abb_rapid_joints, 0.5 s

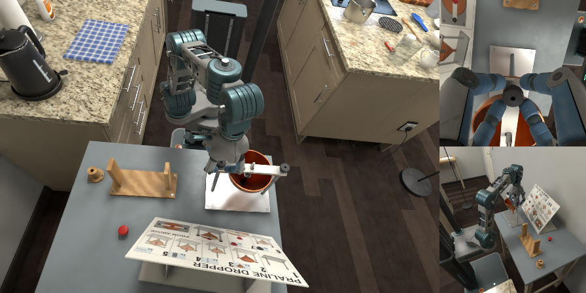R joints 55 -81 9 72 0 99 -114, 472 19 248, -1 0 -100, -76 65 0, 33, tips 0 -26 157, 26 0 157, 0 26 158, -26 0 157. Torso joints 544. Base. Camera 778 -68 846, -51 12 -85, 0 99 14
MoveAbsJ [55.1,-81.3,9.3,71.6,0.5,99.5,-114.0], vmax, fine, tool0;
g_MoveTo 32.8;
Set_thumb [0.0,-25.7,157.5];
Set_index [26.0,0.0,157.4];
Set_middle [0.0,26.1,157.8];
Set_ring [-26.5,0.0,157.2];
Set_torso [544.0];
Set_base [0.0,0.0,0.0];

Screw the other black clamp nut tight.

MoveAbsJ [54.7,-80.8,8.6,72.5,0.0,98.9,-162.6], vmax, fine, tool0;
g_MoveTo 7.4;
Set_thumb [0.0,-16.6,157.6];
Set_index [17.3,0.0,157.4];
Set_middle [0.0,17.9,157.9];
Set_ring [-19.1,0.0,157.3];
Set_base [0.1,0.0,0.0];
